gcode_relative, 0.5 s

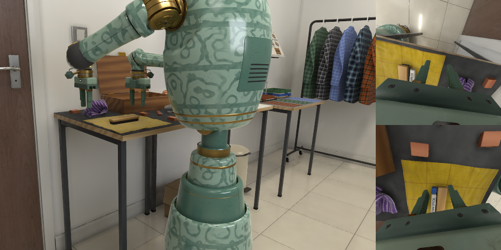R 466 -8 879, 1 0 -100, -95 -31 -1, 47. L 556 206 879, 0 0 -100, 100 0 0, 40. Base. Camera -625 868 1094, 64 -73 -22, -75 -67 4

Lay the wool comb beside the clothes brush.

T1 G91 G1 X17.0 Y-88.8 Z-0.2 A0.2 B0.0 C18.6 S47.4
